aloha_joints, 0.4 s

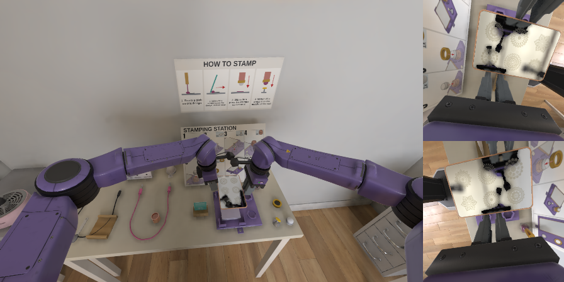R joints 98 45 76 100 76 88 -69, 509 -144 922, -2 18 -98, 100 9 -1, 14. L joints 96 18 79 82 76 85 -46, 532 -13 921, 2 -18 -98, -100 -9 0, 14. Torso joints 736. Base. Camera 136 -1 1464, 78 -1 -62, -1 -100 0
[1.671, 0.312, 1.371, 1.440, 1.325, 1.479, -0.811, 0.15, 1.708, 0.788, 1.335, 1.741, 1.328, 1.528, -1.197, 0.15, 0.736, 0.000, 0.000, 0.000]

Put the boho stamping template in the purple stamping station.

[1.596, 0.291, 1.350, 1.412, 1.302, 1.403, -0.787, 0.15, 1.631, 0.776, 1.316, 1.724, 1.310, 1.436, -1.172, 0.15, 0.736, 0.000, 0.000, 0.000]
